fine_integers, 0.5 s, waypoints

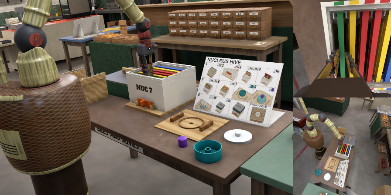R 609 -183 198, -1 0 -100, 97 -26 -1, 24. Base. Camera -771 -1105 676, 77 53 -35, 53 -84 -12
60859,-18271,19819,-24897,-19081,168,2360,0,0,0

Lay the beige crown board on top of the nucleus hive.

60514,-18915,23567,-25136,-18827,59,2304,-9,-6,-2
